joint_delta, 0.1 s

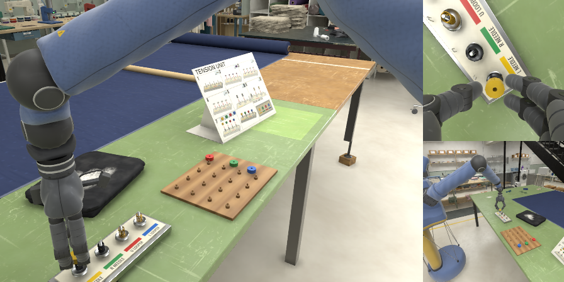R joints -50 142 34 100 -56 25 14, 792 -379 939, 0 0 -100, -66 75 0, 30, tips 0 -27 177, 15 25 178, -15 26 178. Torso joints 616. Base. Camera 358 16 1422, 31 -85 -43, -94 -35 0

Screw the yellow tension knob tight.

R517521460505540514266501t500500499i500500500m500500500 B500500500
